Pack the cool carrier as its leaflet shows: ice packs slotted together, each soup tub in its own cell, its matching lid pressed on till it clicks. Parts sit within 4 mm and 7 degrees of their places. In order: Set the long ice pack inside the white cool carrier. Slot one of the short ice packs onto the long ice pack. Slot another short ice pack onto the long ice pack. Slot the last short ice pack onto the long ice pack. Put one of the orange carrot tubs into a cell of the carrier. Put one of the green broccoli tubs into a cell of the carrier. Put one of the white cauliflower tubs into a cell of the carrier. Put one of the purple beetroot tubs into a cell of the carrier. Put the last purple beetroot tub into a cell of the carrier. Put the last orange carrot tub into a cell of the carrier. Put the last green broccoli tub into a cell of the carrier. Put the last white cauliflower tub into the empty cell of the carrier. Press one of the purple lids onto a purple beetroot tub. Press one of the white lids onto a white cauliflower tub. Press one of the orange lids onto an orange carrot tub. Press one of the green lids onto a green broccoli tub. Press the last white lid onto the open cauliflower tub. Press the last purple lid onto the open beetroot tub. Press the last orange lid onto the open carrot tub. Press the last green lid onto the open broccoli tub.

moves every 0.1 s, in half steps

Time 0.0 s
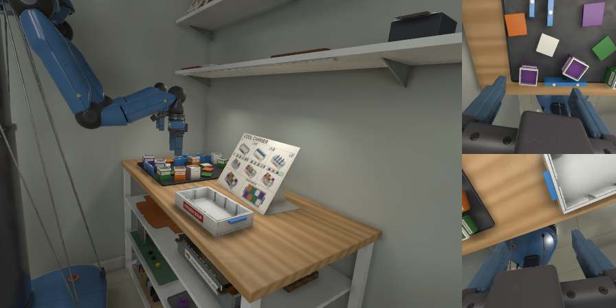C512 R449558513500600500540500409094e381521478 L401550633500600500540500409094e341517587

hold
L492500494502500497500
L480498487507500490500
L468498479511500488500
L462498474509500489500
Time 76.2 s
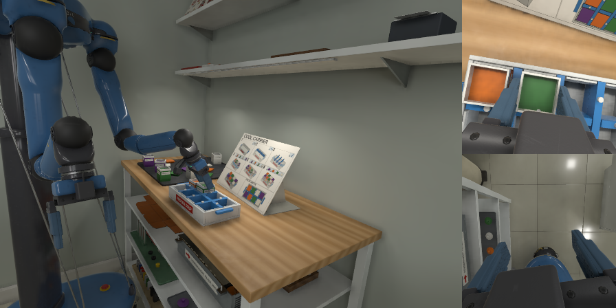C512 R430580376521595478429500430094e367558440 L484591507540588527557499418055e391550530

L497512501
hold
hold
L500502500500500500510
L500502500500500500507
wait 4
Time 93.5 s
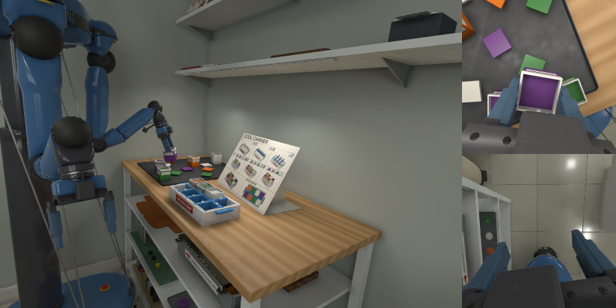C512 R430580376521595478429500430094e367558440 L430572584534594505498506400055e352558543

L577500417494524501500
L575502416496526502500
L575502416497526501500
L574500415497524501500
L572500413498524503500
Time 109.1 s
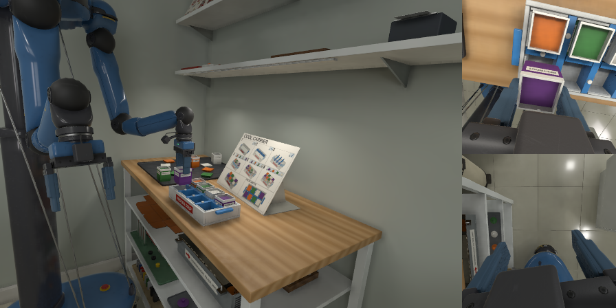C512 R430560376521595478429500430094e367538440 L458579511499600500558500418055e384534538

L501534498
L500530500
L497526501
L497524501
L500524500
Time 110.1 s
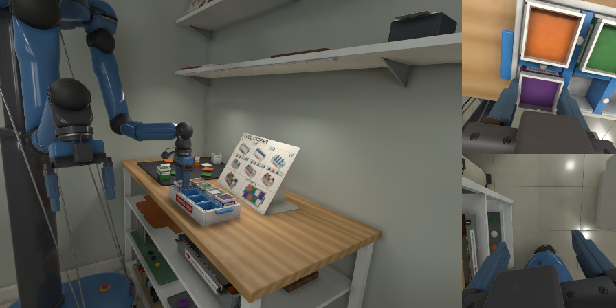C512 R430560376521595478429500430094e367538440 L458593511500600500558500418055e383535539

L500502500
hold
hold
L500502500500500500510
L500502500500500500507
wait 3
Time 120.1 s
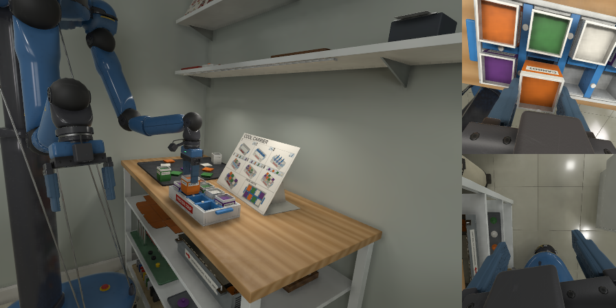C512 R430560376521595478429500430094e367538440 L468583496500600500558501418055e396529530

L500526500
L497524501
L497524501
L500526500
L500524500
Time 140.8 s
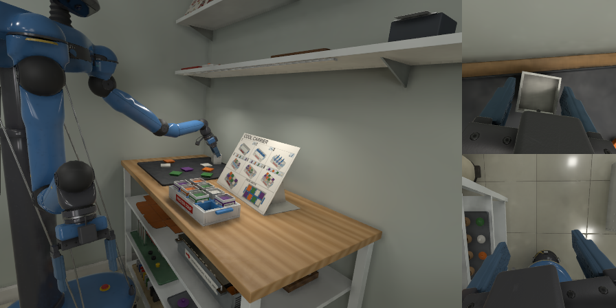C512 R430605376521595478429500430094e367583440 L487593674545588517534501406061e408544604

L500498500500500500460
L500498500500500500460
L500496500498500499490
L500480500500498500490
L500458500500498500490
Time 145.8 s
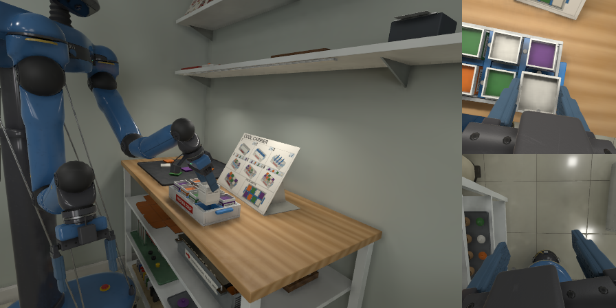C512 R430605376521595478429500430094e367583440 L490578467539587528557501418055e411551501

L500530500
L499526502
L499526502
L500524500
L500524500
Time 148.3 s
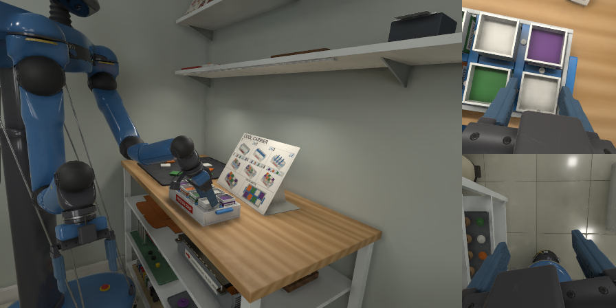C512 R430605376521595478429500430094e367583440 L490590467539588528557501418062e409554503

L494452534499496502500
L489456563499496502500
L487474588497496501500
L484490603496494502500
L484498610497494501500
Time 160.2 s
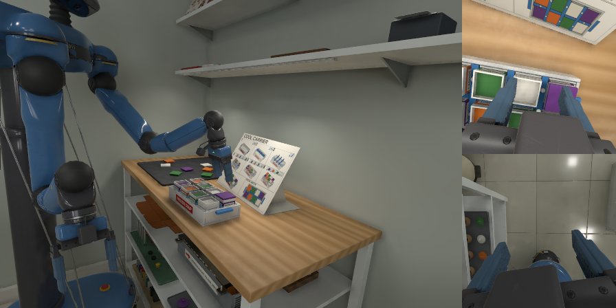C512 R430605376521595478429500430094e367583440 L501576495523597512558496419064e421552519

L482502603494500487500
L482502603496500488500
L482502603498500489500
L482502603499500490500
L482502603500500493500
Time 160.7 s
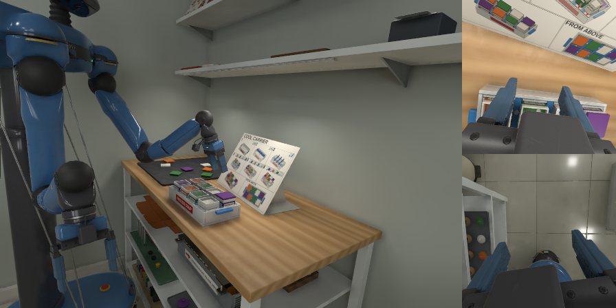C512 R430605376522595478429500430094e367583440 L497577520533594508557486419064e411565535

L481502605
L481502605502498497500
L482502603504498498500
L479502604506500499500
L479500604
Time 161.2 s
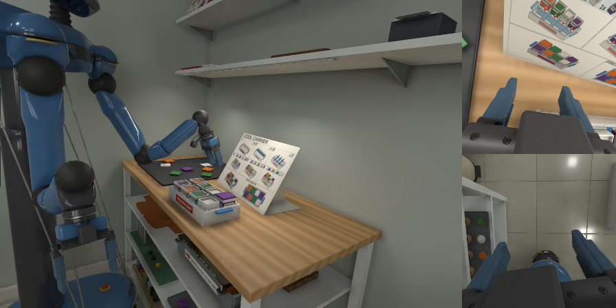C512 R430605376522595478429500430094e367583440 L491577552537592509556486419064e405570547

L481502605504500501500
L481502605504498501500
L479502604505498503500
L479502604505500503500
L479502604504500505500
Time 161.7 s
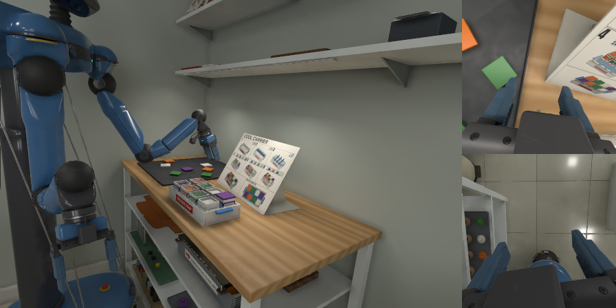C512 R430605376522595478429500430094e367583440 L486578581536592513557489418064e403571558

L478502605506498506500
L477500603506498506500
L477502603503498507500
L477502603502500508500
L476500604502500511500
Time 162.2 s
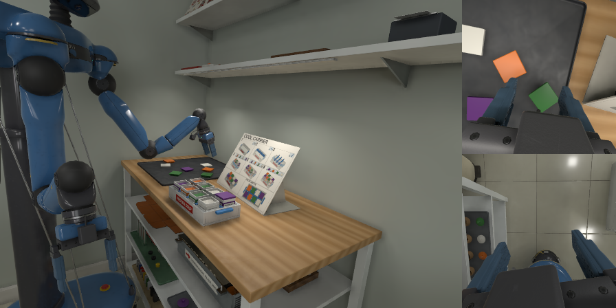C512 R430605376522595478429500430094e367583440 L480579610530594516558495418064e404568571

L477502603499498512500
L477502603498498513500
L476504602496500514500
L476506597493500517500
L478520584488500521500
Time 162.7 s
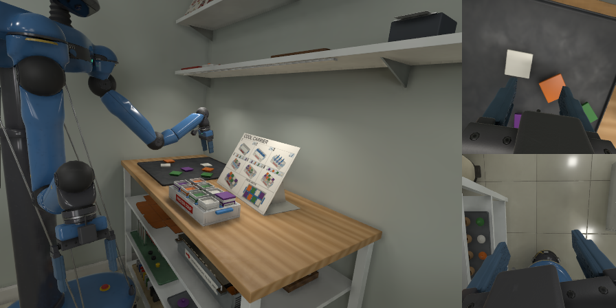C512 R430605376522595478429500430094e367583440 L474580638516598512558501419064e408558587

L481536564486500522500
L486554539485498519500
L491566513488498514500
L497562501494500508500
L498548499498500503500
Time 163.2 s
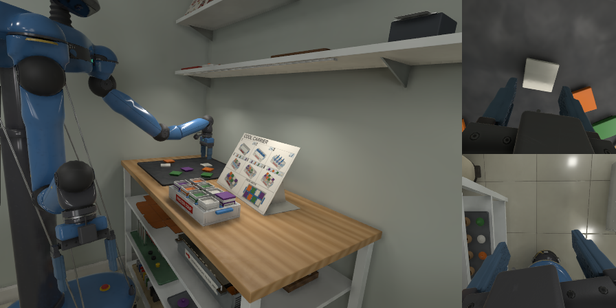C512 R430605376521595478429500430094e367583440 L471595648500600500559500419064e412549595

L500526500
L498510499500500500500
hold
hold
L501502498500500500512
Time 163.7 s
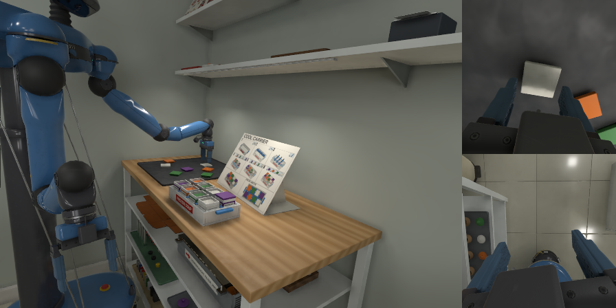C512 R430605376521595478429500430094e367583440 L470598648500600500559500419064e411549595

L503516499
L504530501500502500500
L504534501
L502530501
L500518500
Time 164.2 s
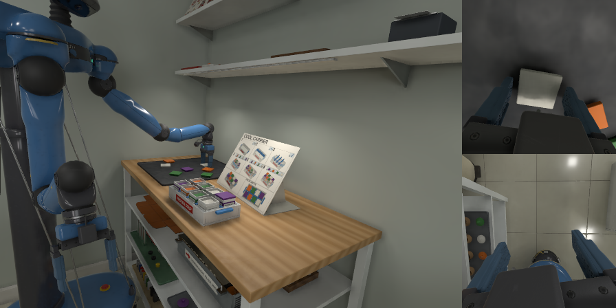C512 R430605376521595478429500430094e367583440 L471605648500600500558500418076e412549595

hold
hold
hold
L498500499500500500460
L500500500500500500460
L500498500500500500460
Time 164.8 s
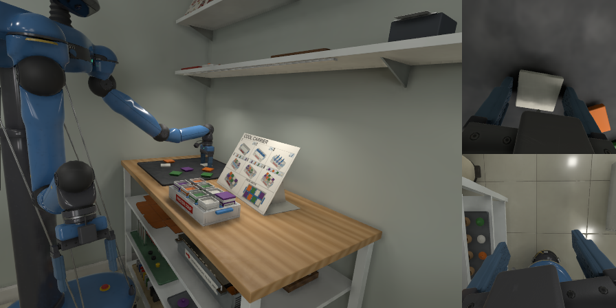C512 R430605376521595478429500430094e367583440 L471606648500600500558500418076e412549595

L500498500
L500500500500500500460
L500500500500500500460
L500500500500500500490
L500500500500500500490
L500490500500500500490
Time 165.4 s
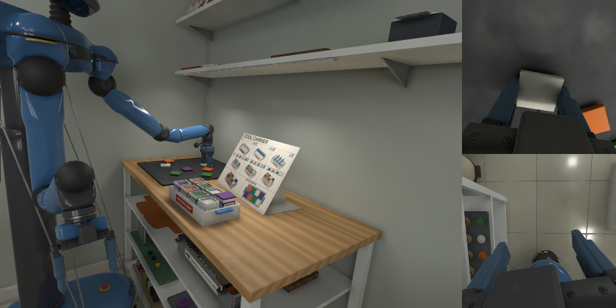C512 R430605376521595478429500430094e367583440 L471606648500600500558500418057e412549595

L500474500
L500450500501500498500
L500428500502500497500
L501418488504500493500
L504420472511500488500
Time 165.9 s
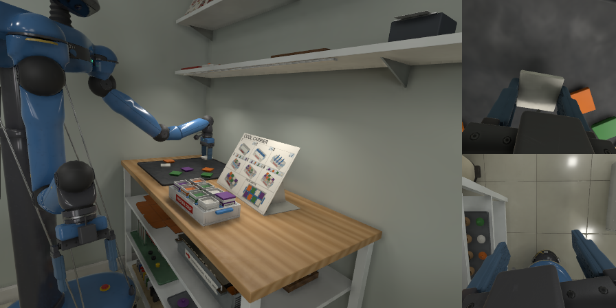C512 R430605376521595478429500430094e367583440 L472591647503600502558500418057e411550594

L511436452515500481500
L515454431517500478500
L516474415516500477500
L517488403509500479500
L517496396504502483500
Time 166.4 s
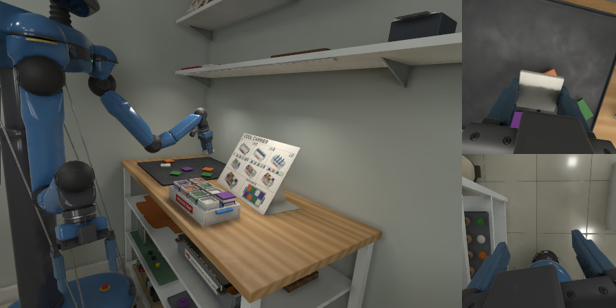C512 R430605376521595478429500430094e367583440 L475580628523596516558500419057e405564579

L516500393502502487500
L514502392499502487500
L514502392495502489500
L514502392494502491500
L514504392493502493500
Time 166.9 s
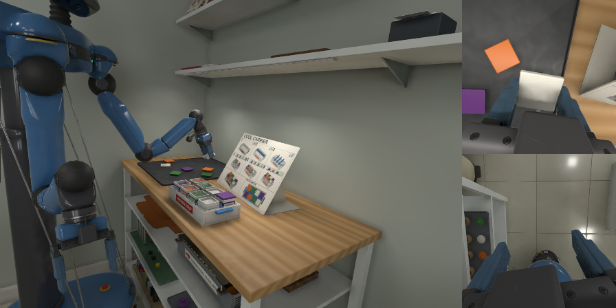C512 R430605376521595478429500430094e367583440 L479580598534593514556492418057e399572564

L513504391493502493500
L513502391492502494500
L513502391491502496500
L513502391489502498500
L513502391489502498500
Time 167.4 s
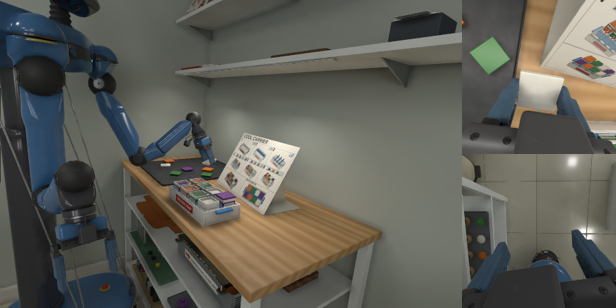C512 R430605376521595478429500430094e367583440 L482581567538592507555483418057e397575554

L513502391488502499500
L513502391490502501500
L512502392489502502500
L510502391489502502500
L510502391489502505500
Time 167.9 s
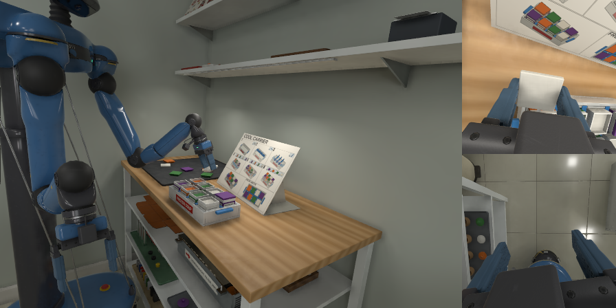C512 R430605376521595478429500430094e367583440 L485581537537593497554476419057e399574544

L510502391491502506500
L509502393493502507500
L509502393493502510500
L509502393495502511500
L507502392497502512500
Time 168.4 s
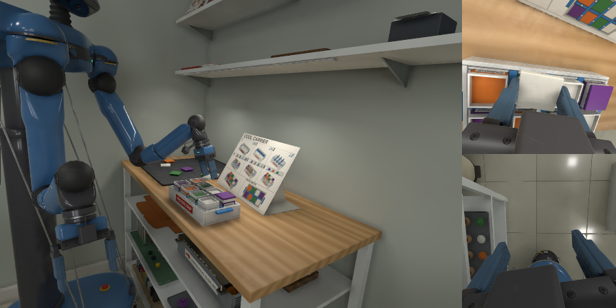C512 R430605376521595478429500430094e367583440 L487582507529595491555476420057e406569533

L507502392498502513500
L508502395501502517500
L507502396504500519500
L505502402507500522500
L503500413509500526500
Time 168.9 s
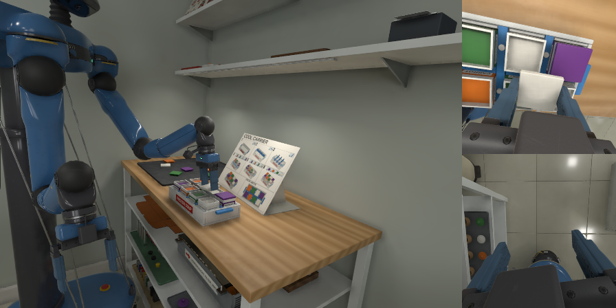C512 R430605376521595478429500430094e367583440 L489583478511599495558489419057e417555516

L502498432509500523500
L501498452506500513500
L501500474
L499500490
L501498498500500500500
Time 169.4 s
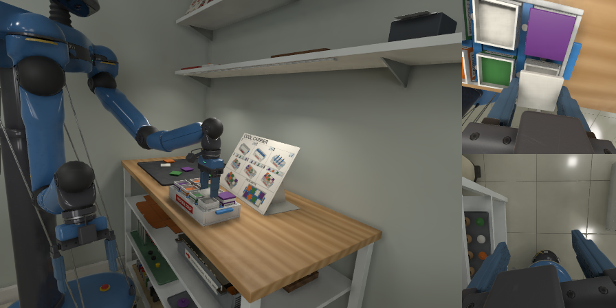C512 R430605376521595478429500430094e367583440 L489584466500600500558500419057e423543508

hold
hold
L499508502
L499516502
L499520502500502500500
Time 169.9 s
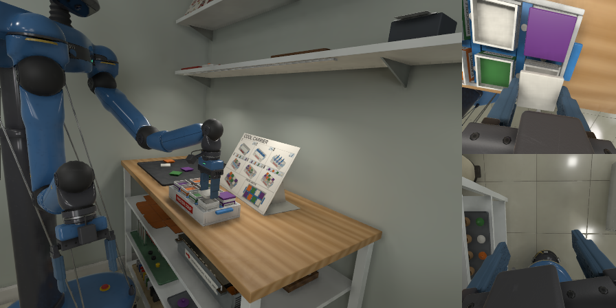C512 R430605376521595478429500430094e367583440 L489585466500600500558500419057e423543508

L500520500
L500520500
L500520500
L500520500
L500520500
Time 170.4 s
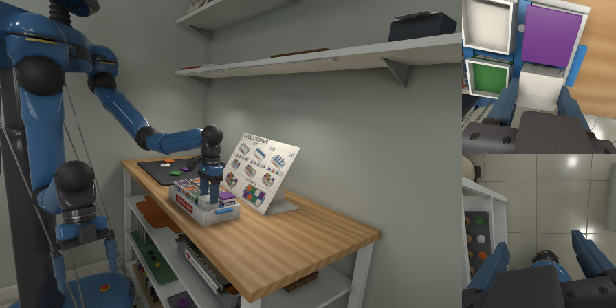C512 R430605376522595478429500430094e367583440 L489590466500600500558500418057e422544508

L500524500
L500526500
hold
hold
L499514502
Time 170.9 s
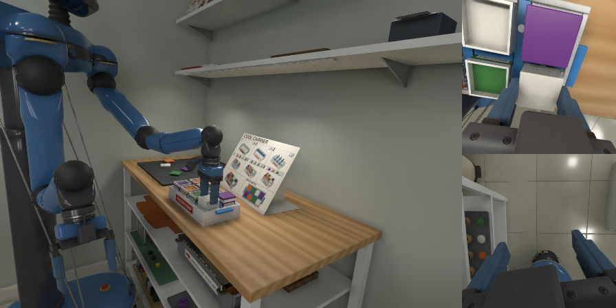C512 R429604376522595478429500430094e367583440 L489590466500600500558500418057e423543508

L499504502
L500500500
L500498500
hold
hold
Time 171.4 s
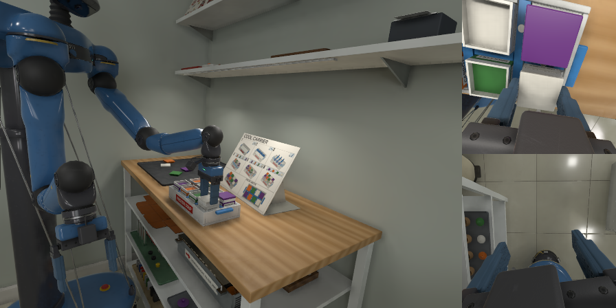C512 R430605376521595478429500430094e367583440 L489590466500600500558500418057e422544508

hold
hold
hold
L500496500
hold
L500496500
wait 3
L500498500500500500510
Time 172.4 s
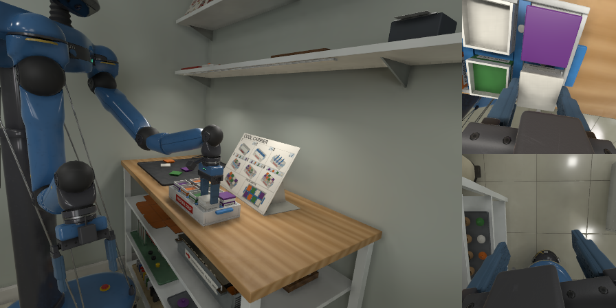C512 R430605376521595478429500430094e367583440 L489590466500600500558500418057e422544508

L499498502500500500507
hold
hold
L500494500
L500482500
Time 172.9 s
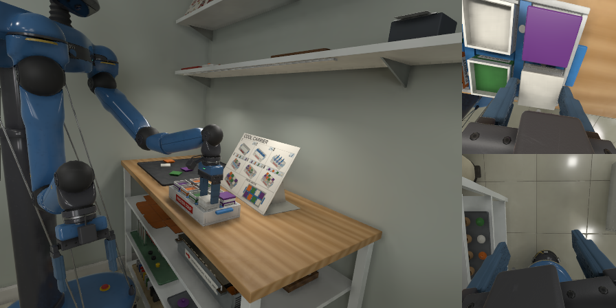C512 R430605376521595478429500430094e367583440 L489589467500600500558500418064e422544508

hold
L498508499
L498518499
hold
L502502501
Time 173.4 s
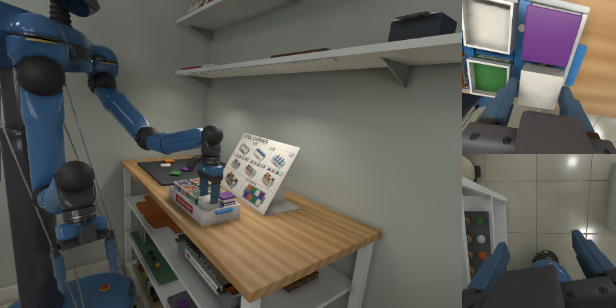C512 R430605376521595478429500430094e367583440 L489589466500600500558500418064e422544508

hold
hold
R500496500 L498496499
R500486500e500488500 L498486499e500486500
R500474500e499472502 L500474500e500472500
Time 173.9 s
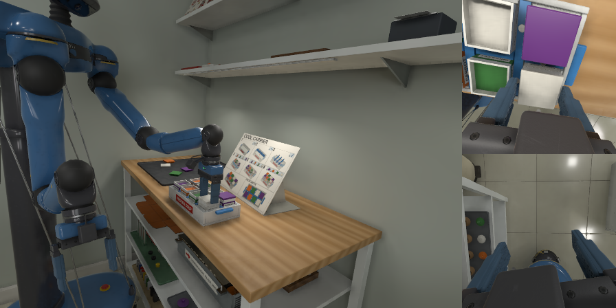C512 R430603376521595478429500430094e367582440 L489588466500600500558500418064e422543508

R498462499e499462502 L500460500e500460500
R497452501e501458498 L499452502e501456498
R499446502e505458496 L499446502e501454498
R500452500e502460497 L499452502e501458498
R500460500e500460500 L500458500e501458498
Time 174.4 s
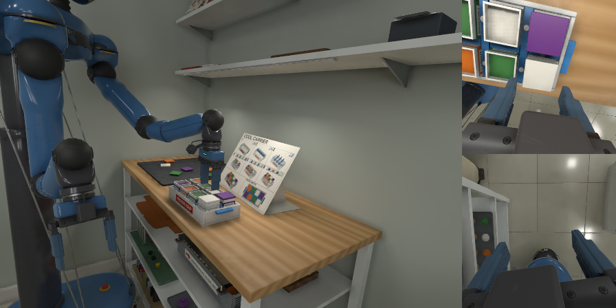C512 R430591376522595478429500430094e367571440 L489575466500600500558500418064e423531508

R500462500e500460500 L500462500e500458500
R499460502e500460500 L500462500e500458500
R499458502e500460500 L499458502e500458500
R500460500e500460500 L499458502e500458500
R500460500e500460500 L498460499e500458500
